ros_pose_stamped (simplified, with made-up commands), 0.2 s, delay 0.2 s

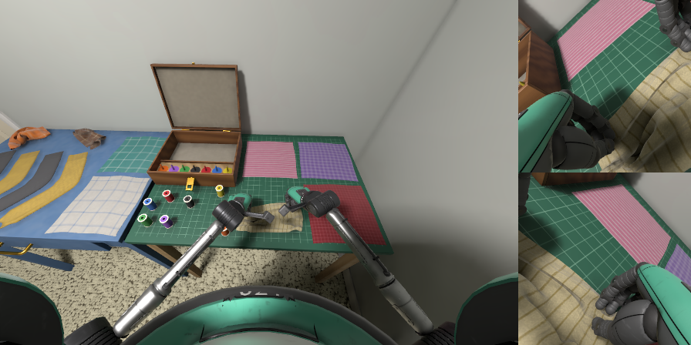R 418 -124 15, -1 3 -100, 97 25 0, 10, tips 15 39 125, 21 63 125, 4 66 125, -13 64 122, -28 67 109. L 391 47 15, 0 -2 -100, -99 11 0, 0, tips 15 -48 123, 21 -59 125, 4 -63 125, -13 -57 122, -28 -59 110. Base. Head 0 48. Camera 91 0 612, 65 0 -76, 0 -100 0
right_pose: {position: {x: 0.4183, y: -0.1243, z: 0.0154}, orientation: {x: -0.612, y: -0.790, z: -0.008, w: 0.012}}
right_gripper: {position: 0.0101}
right_thumb: {thumb_x: 0.0153, thumb_y: 0.0395, thumb_z: 0.1248}
right_index: {index_x: 0.0209, index_y: 0.0634, index_z: 0.1251}
right_middle: {middle_x: 0.0035, middle_y: 0.0658, middle_z: 0.1255}
right_ring: {ring_x: -0.0127, ring_y: 0.0641, ring_z: 0.1220}
right_little: {little_x: -0.0278, little_y: 0.0668, little_z: 0.1094}
left_pose: {position: {x: 0.3906, y: 0.0473, z: 0.0152}, orientation: {x: 0.667, y: -0.745, z: 0.007, w: 0.008}}
left_gripper: {position: 0.0000}
left_thumb: {thumb_x: 0.0149, thumb_y: -0.0475, thumb_z: 0.1234}
left_index: {index_x: 0.0211, index_y: -0.0592, index_z: 0.1253}
left_middle: {middle_x: 0.0041, middle_y: -0.0630, middle_z: 0.1248}
left_ring: {ring_x: -0.0129, ring_y: -0.0572, ring_z: 0.1218}
left_little: {little_x: -0.0281, little_y: -0.0591, little_z: 0.1096}
base: {forward: 0.0000, left: 0.0000, turn_left: 0.000}
head: {pan: 0.000, tilt: 0.840}

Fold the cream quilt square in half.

right_pose: {position: {x: 0.4192, y: -0.1242, z: 0.0135}, orientation: {x: -0.616, y: -0.788, z: 0.000, w: 0.028}}
right_gripper: {position: 0.0457}
right_thumb: {thumb_x: 0.0152, thumb_y: 0.0161, thumb_z: 0.1238}
right_index: {index_x: 0.0209, index_y: 0.0760, index_z: 0.1255}
right_middle: {middle_x: 0.0043, middle_y: 0.0754, middle_z: 0.1251}
right_ring: {ring_x: -0.0126, ring_y: 0.0749, ring_z: 0.1219}
right_little: {little_x: -0.0278, little_y: 0.0761, little_z: 0.1094}
left_pose: {position: {x: 0.3932, y: 0.0476, z: 0.0138}, orientation: {x: 0.665, y: -0.747, z: -0.009, w: 0.021}}
left_gripper: {position: 0.0460}
left_thumb: {thumb_x: 0.0151, thumb_y: -0.0148, thumb_z: 0.1234}
left_index: {index_x: 0.0212, index_y: -0.0781, index_z: 0.1251}
left_middle: {middle_x: 0.0042, middle_y: -0.0772, middle_z: 0.1250}
left_ring: {ring_x: -0.0128, ring_y: -0.0743, ring_z: 0.1218}
left_little: {little_x: -0.0274, little_y: -0.0758, little_z: 0.1093}
